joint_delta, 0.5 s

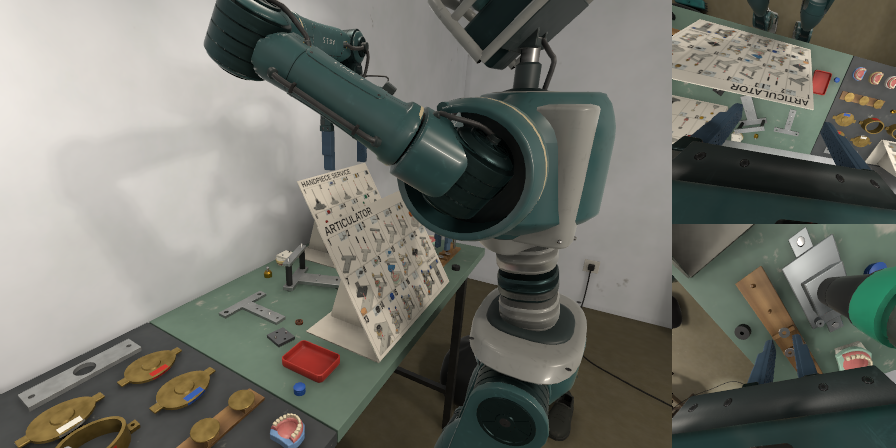R joints 76 94 -110 122 -109 62 -39, 275 -415 57, -1 -1 -100, 95 -30 0, 25. L joints 125 28 -94 111 -56 91 -97, 335 61 392, -1 0 -100, 0 100 0, 110. Torso joints 485. Base. Camera -85 700 510, 54 -78 -32, -82 -57 -1

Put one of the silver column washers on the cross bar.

R473474481469485453507500 L500500500500500500500500 B500500500
